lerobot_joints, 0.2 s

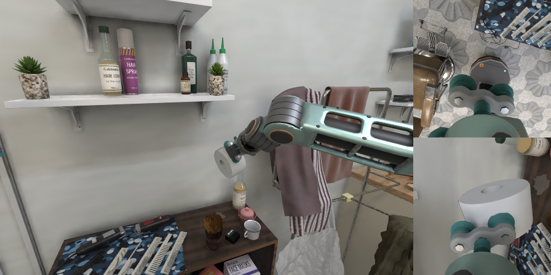R joints 148 42 56 98 58 4 36, 651 -307 1274, 84 -2 -54, -52 -31 -80, 0. L joints 156 5 4 54 -28 -103 29, 555 247 1370, 0 0 -100, 0 -100 0, 40. Torso joints 649. Camera 137 -32 1497, 90 -33 -29, -34 -94 0
{"right_j1.pos": 148.4, "right_j2.pos": 42.2, "right_j3.pos": 55.9, "right_j4.pos": 97.9, "right_j5.pos": 57.6, "right_j6.pos": 3.9, "right_j7.pos": 36.4, "right_grip.pos": 0, "left_j1.pos": 155.7, "left_j2.pos": 5.4, "left_j3.pos": 3.5, "left_j4.pos": 54.1, "left_j5.pos": -28.4, "left_j6.pos": -103.4, "left_j7.pos": 28.7, "left_grip.pos": 100, "t1.pos": 648.9}

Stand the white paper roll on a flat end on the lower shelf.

{"right_j1.pos": 151.2, "right_j2.pos": 44.0, "right_j3.pos": 57.3, "right_j4.pos": 104.8, "right_j5.pos": 57.1, "right_j6.pos": 9.2, "right_j7.pos": 32.3, "right_grip.pos": 0, "left_j1.pos": 155.7, "left_j2.pos": 5.4, "left_j3.pos": 3.4, "left_j4.pos": 54.2, "left_j5.pos": -28.5, "left_j6.pos": -103.3, "left_j7.pos": 28.8, "left_grip.pos": 100, "t1.pos": 649.2}
